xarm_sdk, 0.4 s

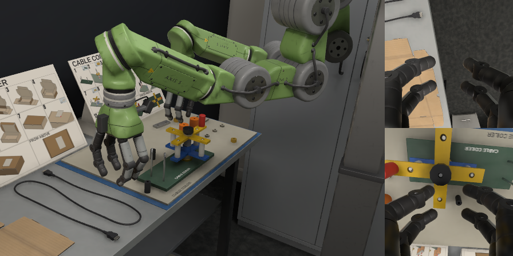R 446 29 177, 0 -1 -100, 3 100 -1, 35, tips 18 -25 146, 18 26 147, -18 25 146, -18 -24 146. L 336 565 268, 1 0 -100, -96 28 -1, 35, tips 18 25 147, 18 -25 147, -18 -25 147, -18 25 147. Base. Camera -95 1259 737, 34 -85 -41, -91 -40 7
right.set_servo_cartesian([445.5, 28.9, 177.3, -179.6, -0.2, 178.3])
right.set_gripper_position(235)
right.move_thumb(18.2, -25.3, 146.4)
right.move_index(18.4, 25.6, 147.0)
right.move_middle(-18.4, 25.0, 146.4)
right.move_ring(-18.4, -24.4, 146.5)
left.set_servo_cartesian([335.8, 565.2, 268.0, -179.6, 0.1, -106.5])
left.set_gripper_position(234)
left.move_thumb(18.2, 25.5, 146.7)
left.move_index(18.4, -25.3, 146.7)
left.move_middle(-18.4, -24.8, 146.6)
left.move_ring(-18.4, 24.9, 146.5)
base.move(0.0, 0.0, 0.0)

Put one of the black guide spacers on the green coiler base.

right.set_servo_cartesian([452.5, 88.7, 170.0, -180.1, -0.2, 217.1])
right.move_index(18.4, 25.5, 147.0)
right.move_middle(-18.4, 25.2, 146.4)
right.move_ring(-18.4, -24.1, 146.2)
left.set_servo_cartesian([336.0, 565.3, 267.6, -179.6, 0.1, -106.6])
left.set_gripper_position(237)
left.move_thumb(18.1, 25.3, 146.6)
left.move_index(18.4, -25.5, 146.5)
left.move_middle(-18.4, -24.2, 146.5)
left.move_ring(-18.4, 24.4, 146.7)
base.move(-0.1, 0.0, 0.0)
